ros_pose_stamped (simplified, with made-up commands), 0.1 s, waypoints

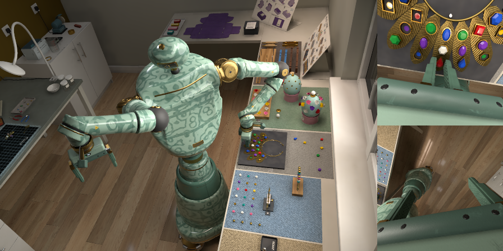R 362 -448 585, 0 0 -100, 0 -100 0, 110. L 113 302 34, 0 0 -100, 74 -68 0, 17. Base. Camera 1184 -343 1397, -70 21 -68, 43 89 -16
right_pose: {position: {x: 0.3616, y: -0.4482, z: 0.5846}, orientation: {x: -1.000, y: 0.000, z: 0.001, w: 0.000}}
right_gripper: {position: 0.1100}
left_pose: {position: {x: 0.1135, y: 0.3015, z: 0.0338}, orientation: {x: -0.915, y: -0.403, z: 0.000, w: 0.001}}
left_gripper: {position: 0.0166}
base: {forward: 0.0000, left: 0.0000, turn_left: 0.000}

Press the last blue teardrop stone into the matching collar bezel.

right_pose: {position: {x: 0.3619, y: -0.4484, z: 0.5842}, orientation: {x: -1.000, y: 0.000, z: 0.000, w: 0.000}}
left_pose: {position: {x: 0.1124, y: 0.3019, z: 0.0374}, orientation: {x: -0.915, y: -0.403, z: -0.001, w: 0.001}}
base: {forward: 0.0003, left: 0.0000, turn_left: 0.000}
